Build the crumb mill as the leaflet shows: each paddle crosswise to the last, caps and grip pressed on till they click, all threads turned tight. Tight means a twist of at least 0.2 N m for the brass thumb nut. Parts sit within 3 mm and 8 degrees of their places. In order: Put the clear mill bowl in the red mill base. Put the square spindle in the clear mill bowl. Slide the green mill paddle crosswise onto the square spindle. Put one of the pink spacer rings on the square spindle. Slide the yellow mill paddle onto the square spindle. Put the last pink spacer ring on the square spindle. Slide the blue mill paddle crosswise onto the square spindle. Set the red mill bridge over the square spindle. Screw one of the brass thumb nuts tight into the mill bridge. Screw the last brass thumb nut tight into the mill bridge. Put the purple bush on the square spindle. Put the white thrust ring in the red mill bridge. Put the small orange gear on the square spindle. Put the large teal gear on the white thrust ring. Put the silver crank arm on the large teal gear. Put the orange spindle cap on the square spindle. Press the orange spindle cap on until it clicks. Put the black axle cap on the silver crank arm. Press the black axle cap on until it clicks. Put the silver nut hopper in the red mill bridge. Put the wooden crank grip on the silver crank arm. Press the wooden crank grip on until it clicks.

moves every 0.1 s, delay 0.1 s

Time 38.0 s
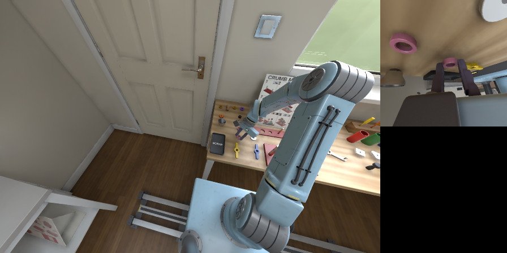C554 R571660352462589476554500416025e588548316

R507472496
R515477493
R526481488
R536482483
R544480479
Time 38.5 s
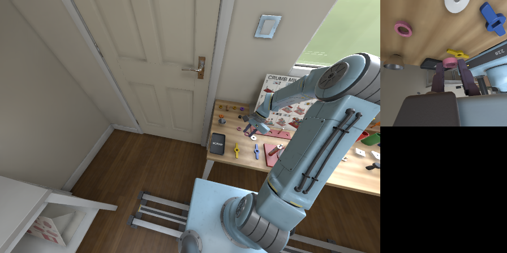C554 R581647347462589476554500416025e589540306

R549479478e516491475
R552477476e517492474
R552477475
R552477475
R552477476
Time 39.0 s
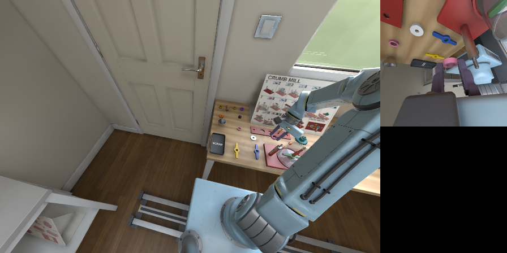C554 R609635334462589476554500416025e597536293

R550478477
R547480477
R539484481
R530488485
R519496491
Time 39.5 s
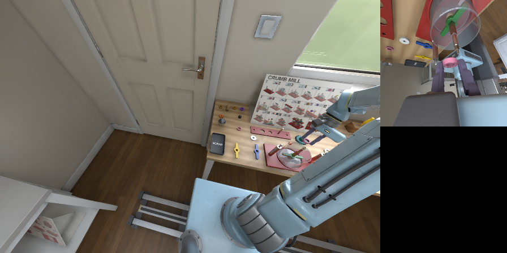C554 R632625323462589476554500416025e603536286

R511505495
R505509498
hold
R500501500
hold
